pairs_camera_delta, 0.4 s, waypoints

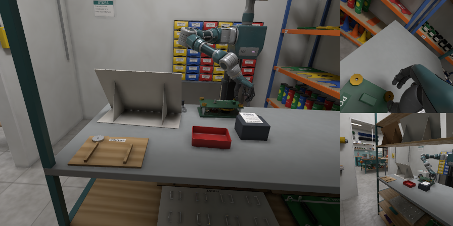R 392 -75 1086, -4 92 39, 99 7 -8, 35, tips 15 22 124, 24 72 125, 6 72 125, -10 40 66, -21 39 59. Base. Camera 455, 2 -92 -39

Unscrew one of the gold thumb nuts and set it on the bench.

position x=-2 y=+15 z=+4 rotation rx=-0.2 ry=+0.1 rz=-0.1 grip=+1 thumb thumb_x=+0 thumb_y=+0 thumb_z=+0 index index_x=+0 index_y=-1 index_z=+0 middle middle_x=+0 middle_y=-1 middle_z=+0 ring ring_x=+0 ring_y=+0 ring_z=+0 little little_x=-1 little_y=+0 little_z=+0 | base forward=+0 left=+0 turn_left=+0.0
